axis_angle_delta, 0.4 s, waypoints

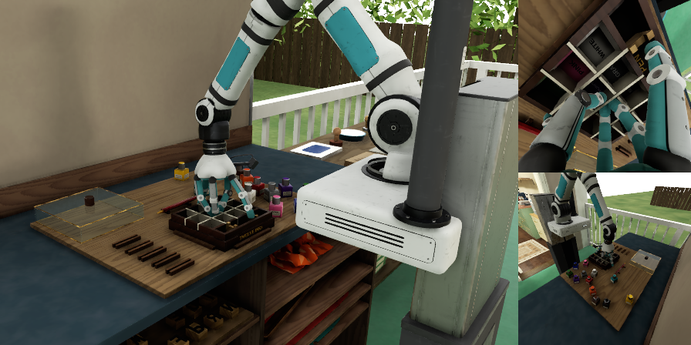R 499 60 53, -13 7 -99, 5 100 7, 3, tips 0 -8 146, 90 -29 145, 8 8 148, -5 8 147, -94 -30 144. Base. Camera -302 942 560, 57 -76 -32, -79 -61 4

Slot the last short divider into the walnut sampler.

position: -0.1 0.0 -0.4; rotation: -0.47 0.88 -0.06 0.3; gripper: 0.9; thumb: 0.0 -0.4 -0.1; index: 0.4 -0.1 -0.2; middle: 0.2 0.3 -0.1; ring: -0.3 0.4 -0.1; little: -0.5 -0.2 -0.3
base: 0.0 0.0 0.0
